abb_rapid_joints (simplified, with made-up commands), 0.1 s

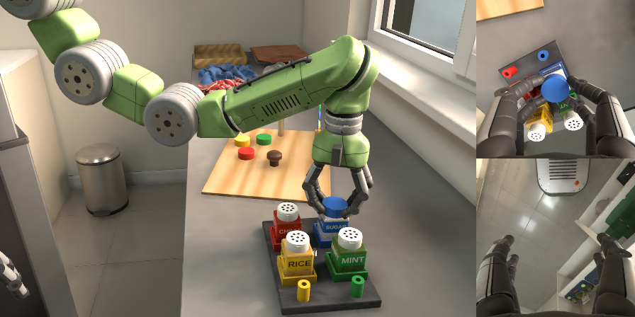R joints -23 -43 96 65 73 -162 6, 383 -68 137, 0 0 -100, 0 100 0, 126, tips 18 -74 147, 18 74 147, -18 74 147, -18 -74 147. L joints 36 26 28 62 65 -154 -122, 505 505 97, 0 0 -100, 88 47 1, 34, tips 18 24 147, 18 -26 147, -18 -22 146, -18 21 146. Torso joints 738. Base. Camera 869 -15 508, -69 56 -46, 64 77 -2
T_ROB_R: MoveAbsJ [-23.2,-43.4,96.3,64.8,72.6,-162.3,5.8], v10, fine, tool0;
T_ROB_R: g_MoveTo 126.1;
T_ROB_R: Set_thumb [18.4,-73.8,146.7];
T_ROB_R: Set_index [18.4,73.6,146.7];
T_ROB_R: Set_middle [-18.4,73.6,146.7];
T_ROB_R: Set_ring [-18.4,-73.6,146.7];
T_ROB_L: MoveAbsJ [35.9,25.8,27.7,62.0,65.2,-154.0,-122.5], v10, fine, tool0;
T_ROB_L: g_MoveTo 33.9;
T_ROB_L: Set_thumb [18.4,24.3,146.8];
T_ROB_L: Set_index [18.4,-25.6,147.1];
T_ROB_L: Set_middle [-18.4,-21.7,146.2];
T_ROB_L: Set_ring [-18.4,20.7,145.6];
Set_torso [737.8];
Set_base [0.0,0.0,0.0];

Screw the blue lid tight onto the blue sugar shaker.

T_ROB_R: MoveAbsJ [-23.2,-43.5,96.4,64.9,72.6,-162.3,5.8], v10, fine, tool0;
T_ROB_L: MoveAbsJ [36.4,24.0,32.4,60.5,68.7,-157.9,-119.5], v200, fine, tool0;
T_ROB_L: g_MoveTo 40.7;
T_ROB_L: Set_thumb [18.4,29.3,146.8];
T_ROB_L: Set_index [18.4,-30.6,147.1];
T_ROB_L: Set_middle [-18.4,-28.7,146.2];
T_ROB_L: Set_ring [-18.4,26.7,145.6];
Set_base [0.0,-0.1,0.0];
